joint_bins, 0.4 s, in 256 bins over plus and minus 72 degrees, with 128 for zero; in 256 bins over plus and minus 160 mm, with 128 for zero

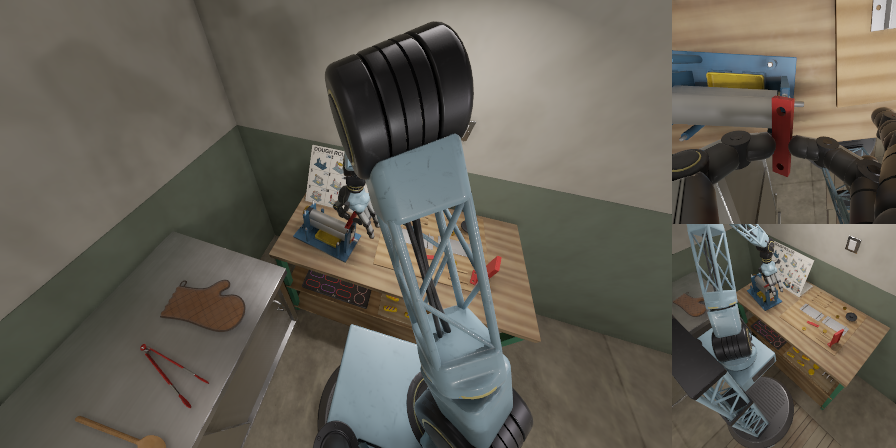R joints -55 33 -29 110 24 42 114, 583 342 1071, 0 -1 -100, -22 -98 1, 12, tips 0 -21 158, 30 100 174, 0 15 159, -30 101 173. Torso joints 631. Base. Head 17 52. Camera 13 249 1774, 59 17 -79, 29 -96 1

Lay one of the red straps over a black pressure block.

128 128 128 128 128 127 127 0 128 128 128 128 128 128 128 128 128 128 128 128 128 128 128 128 128 128
